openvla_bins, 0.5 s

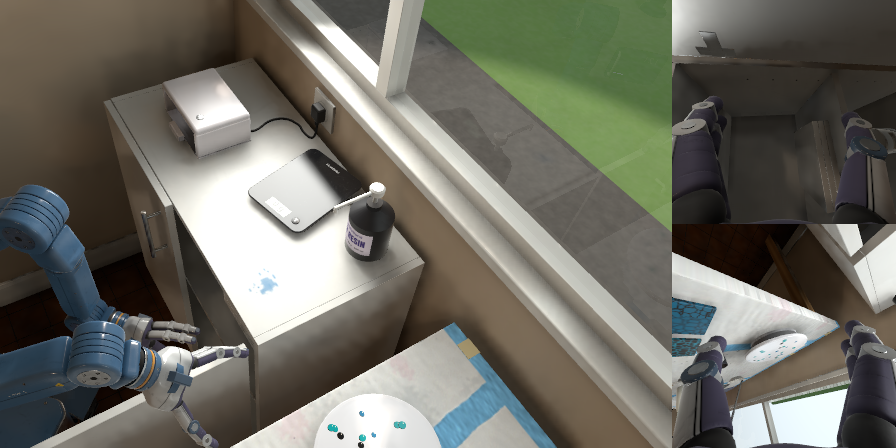R -183 279 997, 62 43 66, 22 -90 38, 126, tips 0 -75 146, 12 74 147, -12 74 147. L -325 278 1357, 94 34 6, -26 58 77, 126, tips 0 75 145, 12 -74 147, -12 -74 147. Camera 1401, 9 -63 -77

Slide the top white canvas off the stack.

128 128 128 128 128 128 255 128 128 128 128 128 128 128 128 128 149 114 141 128 121 116 255 128 128 128 128 128 128 128 128 128
